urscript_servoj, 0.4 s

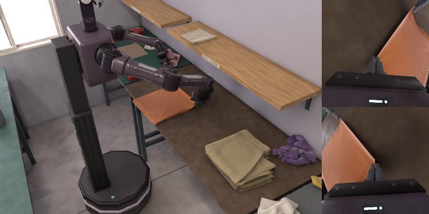R joints 69 43 -96 61 -50 29 61, 564 -218 33, 4 57 -82, 77 -54 -34, 2. L joints 62 33 -82 62 -54 15 -116, 568 100 31, 4 -58 -81, -78 -53 34, 1. Torso joints 767. Base. Camera -280 -1539 1176, 33 73 -59, 89 -46 -7
servoj([1.2059, 0.7531, -1.6794, 1.0697, -0.8767, 0.5002, 1.0733]) # right
rq_move(251) # right
servoj([1.0756, 0.5720, -1.4333, 1.0860, -0.9480, 0.2540, -2.0228]) # left
rq_move(252) # left
set_torso([0.767])
set_base([0.000, 0.000, 0.0000])

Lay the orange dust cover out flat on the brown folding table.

servoj([1.2035, 0.7451, -1.6737, 1.0376, -0.8712, 0.5028, 1.0775]) # right
rq_move(255) # right
servoj([1.0862, 0.5441, -1.4390, 1.0305, -0.9488, 0.2652, -2.0248]) # left
rq_move(255) # left
set_base([0.000, 0.000, -0.0003])
